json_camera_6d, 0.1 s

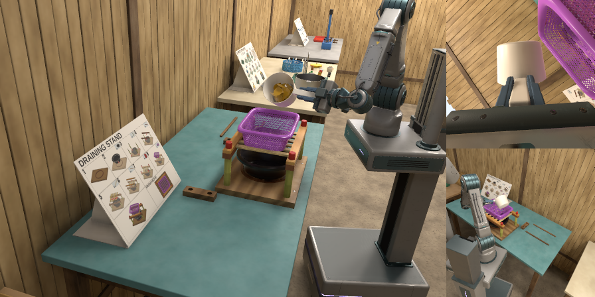R 293 -205 1418, -73 -21 65, -33 94 -6, 22. Base. Camera 771, 4 -90 -43
{"arm": {"position": [0.293, -0.205, 1.418], "rotation": [0.595, 0.260, 0.761, -0.332, 0.941, -0.063], "gripper": 0.022}, "base": [0.000, 0.000, 0.000]}

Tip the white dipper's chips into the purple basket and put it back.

{"arm": {"position": [0.291, -0.199, 1.419], "rotation": [0.642, 0.094, 0.761, -0.257, 0.961, 0.098], "gripper": 0.000}, "base": [0.000, 0.000, 0.000]}
